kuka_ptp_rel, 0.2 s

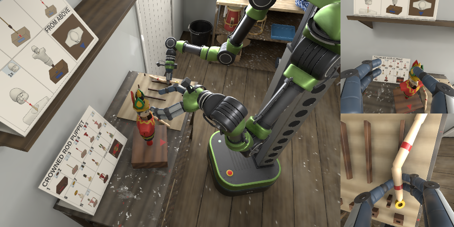R joints 30 10 82 51 -101 78, 512 -343 787, 13 16 -98, -23 -96 -19, 12, tips 0 -14 145, 12 16 146, -12 15 146. L joints 27 31 127 83 -104 78, 604 261 1307, 89 -32 -31, -35 -93 -4, 68, tips 0 43 145, 12 -42 147, -12 -42 147. Torso joints 637. Base. Camera 618 745 1877, -6 -60 -80, -99 14 -4

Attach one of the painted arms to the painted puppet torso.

R: PTP_REL {A1 0.02, A2 -0.08, A3 1.56, A4 0.23, A5 -0.95, A6 1.16}
R: GRIP(0.0)
R: SET_middle({middle_x 0.0, middle_y -1.3, middle_z -0.3})
L: GRIP(68.1)
